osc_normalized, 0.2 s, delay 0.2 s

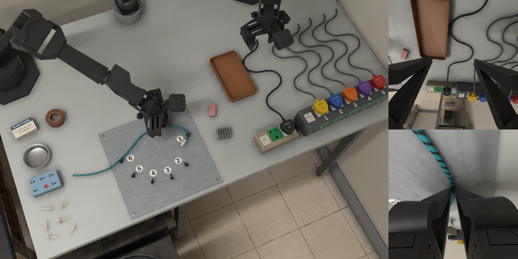R 466 -74 18, 18 37 -91, -90 43 0, 5. L 414 276 167, 8 0 -100, 0 100 0, 66. Camera 1040 -347 1359, -35 23 -91, 46 88 5

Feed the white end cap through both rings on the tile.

[0.040, 0.024, 0.011, 0.011, -0.002, -0.187, 0.99, 0.000, 0.000, 0.000, 0.000, 0.000, 0.000, -0.99]
